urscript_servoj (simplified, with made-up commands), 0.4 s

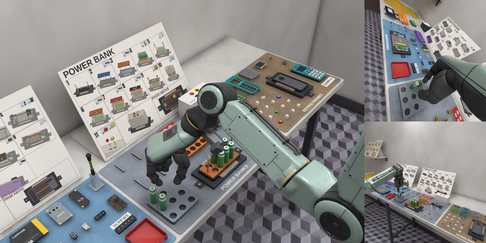R joints -4 0 109 28 -85 -48, 503 135 932, 0 -1 -100, 58 82 -1, 13, tips 19 33 149, 21 79 151, 8 52 90, -13 48 80. Torso joints 780. Base. Camera -53 497 1665, 62 -46 -64, -62 -79 -3
servoj([-0.0660, -0.0070, 1.9092, 0.4831, -1.4767, -0.8311])
rq_move(226)
set_thumb([0.019, 0.033, 0.149])
set_index([0.021, 0.079, 0.151])
set_middle([0.008, 0.052, 0.090])
set_ring([-0.013, 0.048, 0.080])
set_torso([0.780])
set_base([0.000, 0.000, 0.0000])

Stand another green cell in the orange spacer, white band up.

servoj([-0.1171, -0.0149, 1.8738, 0.4727, -1.4093, -0.8073])
set_thumb([0.019, 0.034, 0.149])
set_index([0.021, 0.079, 0.150])
set_middle([0.008, 0.052, 0.089])
set_ring([-0.013, 0.049, 0.079])
set_base([0.000, 0.000, 0.0001])
